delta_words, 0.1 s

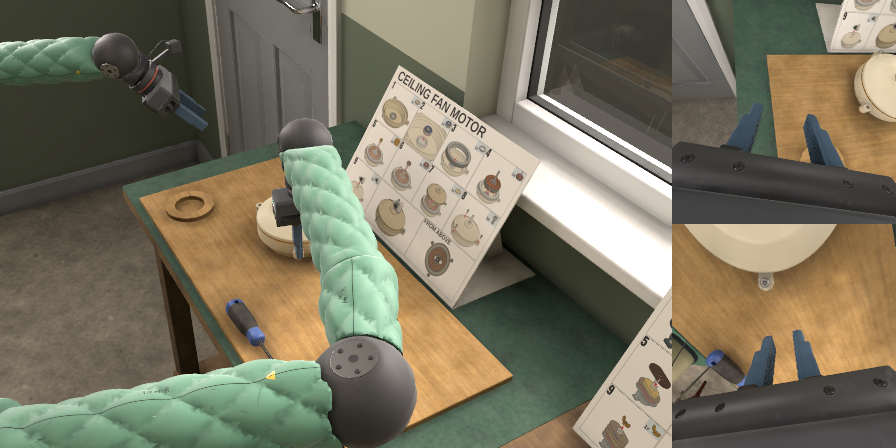R -50 833 1052, 0 100 0, 98 0 22, 23. L -286 777 1424, 68 72 15, 22 0 -98, 50. Base. Camera 936, 0 60 80, 100 0 0

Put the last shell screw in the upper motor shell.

R right 22 down 3 near 52 ccw 8 L right 0 B500500500
